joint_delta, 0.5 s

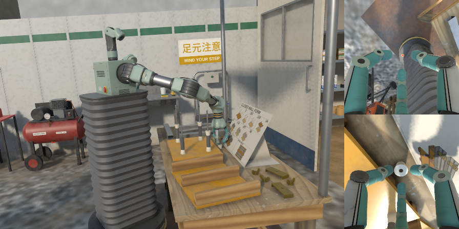R joints 63 61 -89 78 -121 75 -93, 478 -468 14, 3 -2 -100, 5 -100 2, 36, tips 0 -26 147, 23 13 146, -22 13 147. L joints 96 82 -80 121 -128 130 -41, 350 423 314, 0 0 -100, 82 -57 0, 41, tips 0 28 146, 25 -14 147, -25 -14 147. Torso joints 430. Base. Camera -614 -1632 537, 53 82 -21, 83 -55 -7

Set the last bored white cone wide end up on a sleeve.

R461496506510465433562486t500509500i494497500m507496500 L500500500500500500500501t500500500i501500500m500500500 B500500500
